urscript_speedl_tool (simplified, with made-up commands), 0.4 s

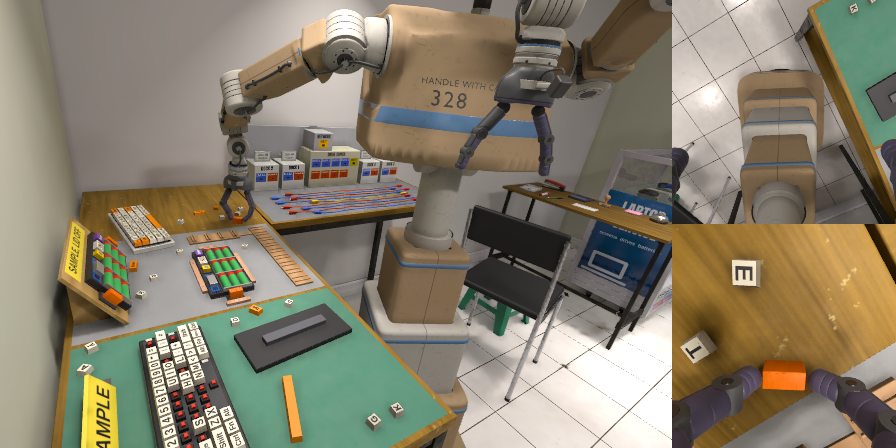R -280 459 1090, 0 100 0, 99 0 -11, 31, tips 0 -24 146, 0 24 146. L 294 102 579, 0 100 0, -99 0 -10, 126, tips 0 75 146, 0 -74 147. Base. Camera 482, 4 38 92, 99 -11 0

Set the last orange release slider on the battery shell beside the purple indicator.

right: speedl(in_tool([0.000, 0.000, 0.000, 0.00, 0.00, 0.00]), a=5)
right: rq_move(235)
right: set_thumb([0.000, 0.027, -0.009])
right: set_index([0.000, -0.038, -0.012])
left: speedl(in_tool([0.000, 0.000, 0.000, 0.00, 0.00, 0.00]), a=5)
left: rq_move(0)
left: set_thumb([0.000, 0.000, 0.000])
left: set_index([0.000, 0.000, 0.000])
set_base([0.000, 0.000, 0.000])
